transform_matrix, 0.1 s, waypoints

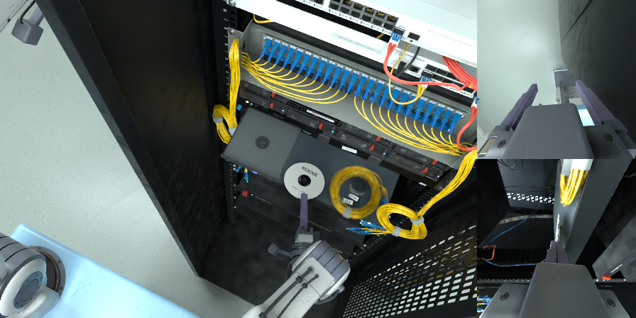R 781 -196 24, 93 37 -8, -8 -3 -100, 0. L 636 185 629, 0 0 -100, 0 -100 0, 80. Camera 348 -198 1219, 35 17 -92, 44 -90 0
right matrix: 0.372 -0.079 0.925 0.781 -0.928 -0.031 0.370 -0.196 -0.001 -0.996 -0.084 0.024; gripper: 0.000
left matrix: 1.000 0.000 0.000 0.636 0.000 -1.000 0.000 0.185 0.000 0.000 -1.000 0.629; gripper: 0.080

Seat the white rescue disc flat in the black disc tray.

right matrix: 0.378 -0.083 0.922 0.776 -0.926 -0.033 0.377 -0.198 -0.001 -0.996 -0.089 0.043
left matrix: 1.000 0.000 0.000 0.635 0.000 -1.000 0.000 0.185 0.000 0.000 -1.000 0.629
